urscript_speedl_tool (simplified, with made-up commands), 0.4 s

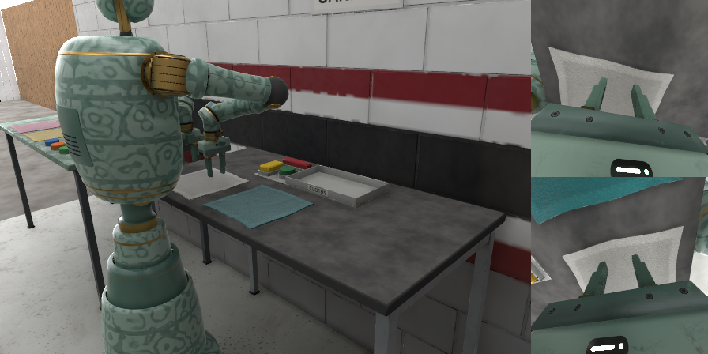R -198 476 1456, 0 100 1, -77 1 -64, 44. L -329 476 1622, 0 100 1, 77 -1 64, 44. Base. Camera 546, -1 33 95, 100 4 0

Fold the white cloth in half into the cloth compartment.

right: speedl(in_tool([-0.001, 0.003, 0.088, 0.00, 0.00, 0.00]), a=5)
right: rq_move(153)
left: speedl(in_tool([-0.001, -0.014, 0.088, 0.00, 0.00, 0.00]), a=5)
left: rq_move(153)
set_base([0.000, 0.000, 0.000])
